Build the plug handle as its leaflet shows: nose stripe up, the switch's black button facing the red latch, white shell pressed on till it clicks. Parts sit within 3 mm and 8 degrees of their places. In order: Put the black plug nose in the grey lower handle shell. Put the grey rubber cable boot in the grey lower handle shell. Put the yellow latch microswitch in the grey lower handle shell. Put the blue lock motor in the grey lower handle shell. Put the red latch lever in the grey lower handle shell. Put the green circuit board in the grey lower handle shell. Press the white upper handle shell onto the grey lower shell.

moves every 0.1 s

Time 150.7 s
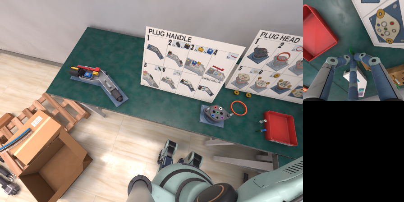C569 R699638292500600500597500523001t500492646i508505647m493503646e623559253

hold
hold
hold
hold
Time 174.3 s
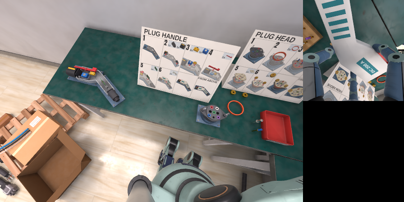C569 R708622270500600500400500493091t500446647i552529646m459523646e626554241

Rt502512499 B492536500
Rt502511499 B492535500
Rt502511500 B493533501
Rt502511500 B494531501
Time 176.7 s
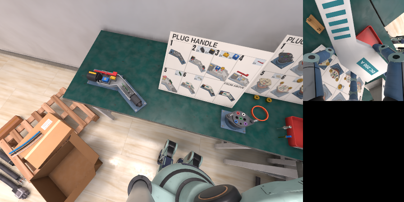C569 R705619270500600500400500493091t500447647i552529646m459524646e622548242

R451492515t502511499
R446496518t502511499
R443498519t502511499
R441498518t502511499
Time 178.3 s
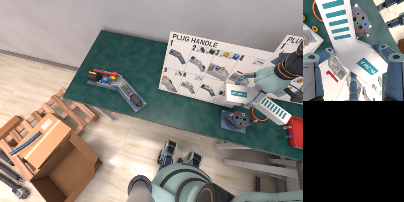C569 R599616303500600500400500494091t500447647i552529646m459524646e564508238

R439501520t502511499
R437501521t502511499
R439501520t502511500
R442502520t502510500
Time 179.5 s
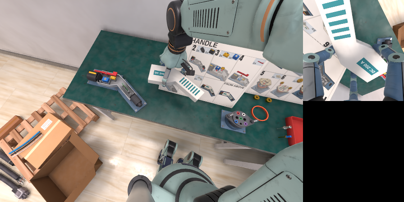C569 R520616327499600501400499494091t500447647i552529646m459524646e546514254

R440500521500501501500t502510499
R441500522t502510500
R439499523t502510500
R439499522t502510500
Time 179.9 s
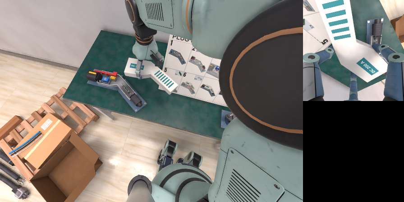C569 R494615336499600500400499495091t500447647i552529646m459524646e533522265

R439500520t502511499
R439503519t502511499
R442511517501500501500t502510499
R447520515t502510499i465483494
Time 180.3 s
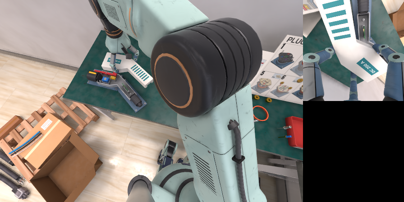C569 R467617344499600500400499495091t500447647i552529646m459524646e517537274

R458529513t502510499
R473537510t502510499
R487534506t502510499
R496524502t502510499
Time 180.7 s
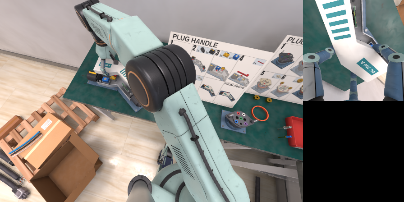C569 R454631348499600501400499495091t500447647i552529646m459524646e507552280

R500513501t502510499
R501506500t502510499
Rt502510500
Rt502510500
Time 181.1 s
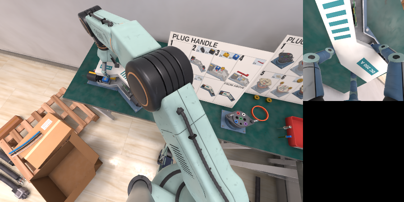C569 R454635348498600501400498495091t500447647i552529646m459524646e506553280

Rt502510500
Rt502510499
Rt502510499
Rt502510499
Rt502510499
Rt502510499
Rt502510499
R498501497500501500500t502510499
R494503493500502500500t502510499
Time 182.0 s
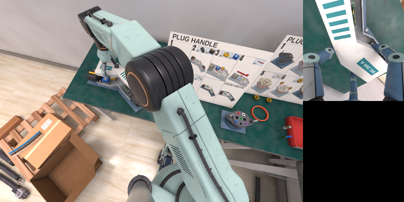C569 R453635348498600501400498496091t500447647i552529646m459524646e506552280

R491505489500503500500t502510499
R489505487499504500500t502510499
R491505489499503500500t502510500
R495505494t502510500
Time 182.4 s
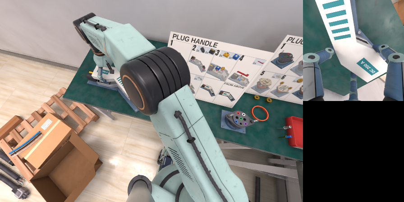C569 R449638343498600501400498500091t500447647i552529646m459524646e504552278

R499506498t502510500
R500506500t502510499
R501504500t502510499
Rt502510499
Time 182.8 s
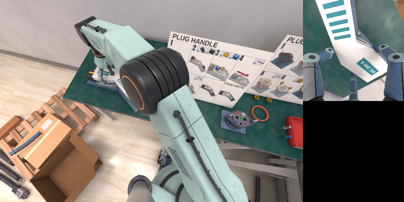C569 R449640343498600501400498500091t500447647i552529646m459524646e504552278

R500500500t502510499
Rt502510499
Rt502510499i464483494
Rt502510499
Rt502510499
Rt502510499
Rt502510500
R500500501t502510500
R501501501500500499500t502510500
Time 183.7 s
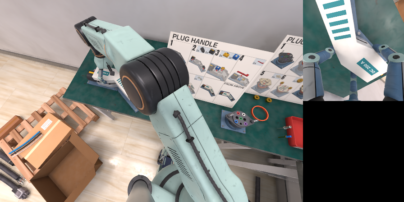C569 R449640343498600501400498500091t500447647i552530646m459524646e504552279

R501503501t502510499
R500504500t502510499
R501503500t502510499
R502501499t502510499
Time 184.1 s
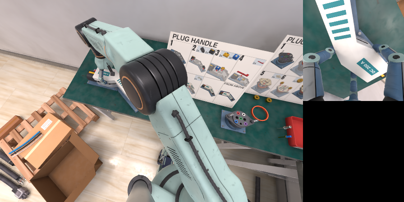C569 R450641343499600501400499500091t500447647i552530646m459524646e504553279

R503502498t502510499
R503501498499501501500t502510499
R502502502496500503500t502509499
R502505506492500505500t502509499i465482494m524499496
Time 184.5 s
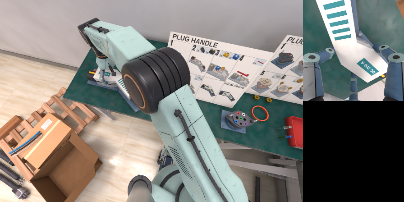C569 R450642343497600498400497500091t500448647i552530646m459524646e505553280

R502506506492500504500t502509499
R501505503t502509500
R499502499t502509500
R498500497t502509500
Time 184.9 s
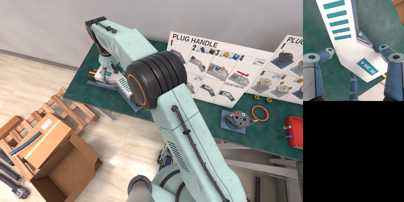C569 R451644344493599491400493501091t500447647i552530646m459524646e505558282

R497500495t502510499
R497500494t502510499
R497498495504500498500t502510499
R497497496509500495500t502510499
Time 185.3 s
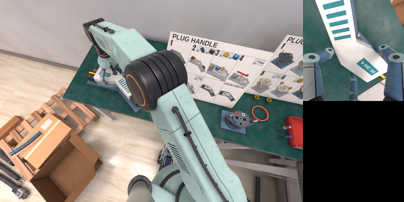C569 R450644342494600492400494501091t500447647i552530646m459524646e505556281

R497498497509501494500t502510499
R498501499505501496500t502510499
R499502501501500498500t502510500
R500501501500500499500t502510500
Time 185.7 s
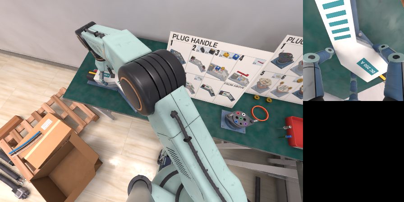C569 R449644343501600502400501500091t500447647i552529646m459524646e503554279

R500500500t502510500
Rt502510499
Rt502510499
Rt502510499
Rt502510499
Rt502510499
Rt502510499
R500501500499500500500t502510499
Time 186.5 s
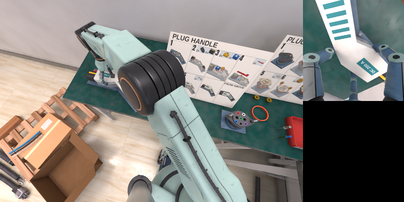C569 R449644343501600503400501500091t500447647i552529646m459524646e503554279

R500502500498500501500t502510499i464483494
R500503501498501501500t502509500
R500503500t502509500
R500503499499500500500t502510500
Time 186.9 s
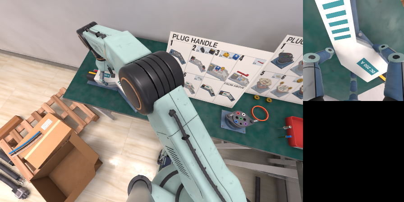C569 R449645343500600500400500501091t500447647i552529646m459524646e503555279

R500502499t502510499
R500502499t502510499
R500503499t502510499
R500505499t502510499
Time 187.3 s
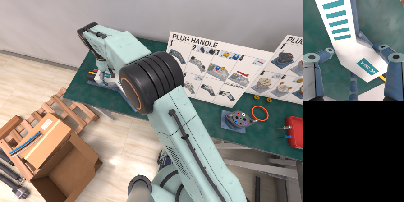C569 R449645343500600500400500500091t500447647i552529646m459524646e503556280

R500506500t502510500
R500506501t502509500
R500505501t502510500
R500505501t502510499
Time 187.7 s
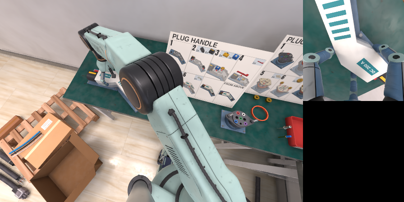C569 R450646343500600500400500500091t500447647i552529646m459524646e502557280

Rt502510499
Rt502510499
Rt502509500
Rt502509500i464484494
Rt502509500
Rt502510499
Rt502510499
Rt502510500
R500504500t502509500
R501502500t502509500
R500500500t502509500
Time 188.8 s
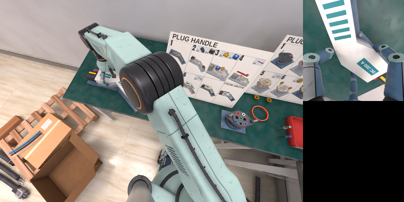C569 R450646343500600500400500500091t500447647i552530646m459524646e503556280

R500499500t502509500
R500498500t502509499
R500497500t502509499
Rt502509499
Rt502509500
Rt502509500
Rt502509500
Rt502509499
Rt502509499
Rt502509499
Rt502509499
Rt502509499
Rt502509500
R500498499t501508500i466484495m522497496
Rt501504500i483493500m510498499
Rt500500499i501500500m500501500
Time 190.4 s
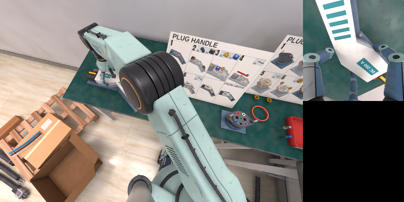C569 R450646343500600500400500500092t500447647i552530646m458524647e503556280

Rt500498500i502501500m498502500
Rt500496500i503502500m497503500
Rt500488500i509506500m485509500
Rt500487499m483510499
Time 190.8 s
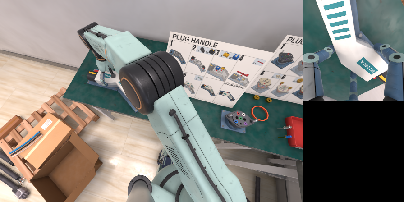C569 R450645343500600500400500500103t500441647i557532646m453527647e503556280

R500501500t500492499i503502500m488507499
Rt500499499i496498500m497502499
Rt500501500
hold
